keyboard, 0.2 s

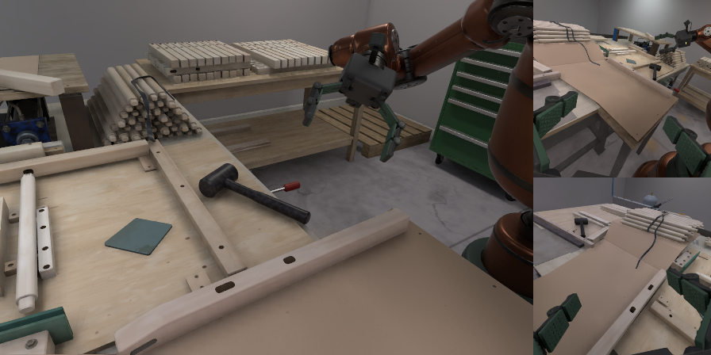R 148 247 547, -34 46 -82, -92 -33 19, 138. L 665 269 168, -88 33 34, 36 3 93, 138. Camera 1285, 2 51 86, 100 -4 0

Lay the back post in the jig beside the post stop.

R> r18 w1 L> r17 w1
